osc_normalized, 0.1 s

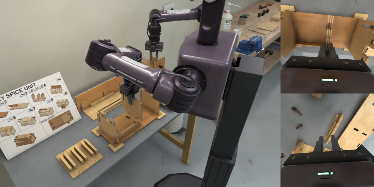R 435 -429 209, 0 0 -100, -98 -18 0, 24. L 400 -34 153, 0 0 -100, -34 -94 0, 9. Base. Camera -54 783 901, 35 -72 -60, -90 -43 -1

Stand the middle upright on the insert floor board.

[0.000, 0.000, 0.000, 0.000, 0.000, 0.000, 0.56, 0.001, -0.001, -0.016, 0.000, 0.000, 0.000, 1.00, 0.000, 0.000, 0.000]
